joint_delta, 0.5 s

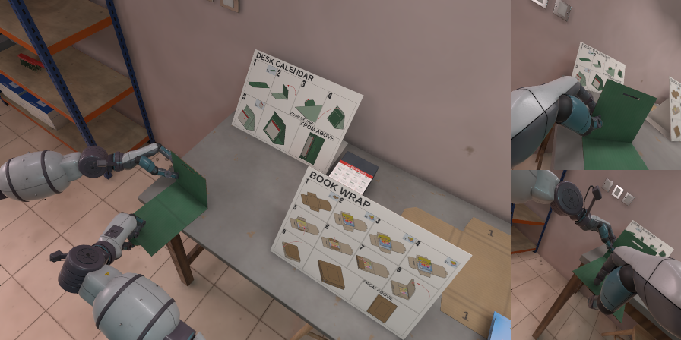R joints 94 9 -88 121 15 -86 73, 532 285 13, 24 16 -96, 81 52 29, 14, tips 22 33 154, 23 82 155, 8 54 93. L joints 30 64 -6 108 87 -17 35, 740 387 59, 42 -77 -48, -91 -33 -26, 0, tips 23 -51 153, 31 -69 155, 6 -66 154. Torso joints 388. Base. Camera 513 -287 958, 39 46 -79, 79 -61 3

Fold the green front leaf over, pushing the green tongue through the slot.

R533457574399748453421496t499503499i500499500m500500500 L503498496497498498498501t496480491i498520491m500506497 B500500500
